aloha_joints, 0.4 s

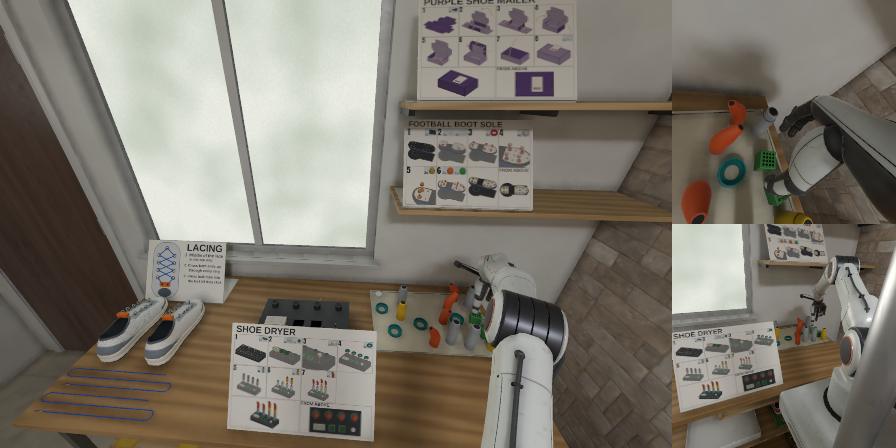R joints 25 56 59 -30 36 24, 814 -368 110, 0 1 -100, 73 -68 -1, 91, tips 21 10 177, 34 122 178, 9 123 178, -14 57 94, -31 56 84. Torso joints 538. Base. Camera 34 162 854, 88 7 -46, 8 -100 0
[0.431, 0.984, 1.023, -0.523, 0.632, 0.411, 0.67, 0.021, 0.010, 0.177, 0.034, 0.122, 0.178, 0.009, 0.123, 0.178, -0.014, 0.057, 0.094, -0.031, 0.056, 0.084, 0.538, 0.000, 0.000, 0.000]

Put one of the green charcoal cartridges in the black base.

[0.429, 0.989, 1.027, -0.528, 0.624, 0.421, 0.65, 0.021, 0.012, 0.177, 0.034, 0.120, 0.178, 0.009, 0.120, 0.178, -0.014, 0.057, 0.094, -0.030, 0.056, 0.084, 0.537, 0.000, 0.000, 0.000]
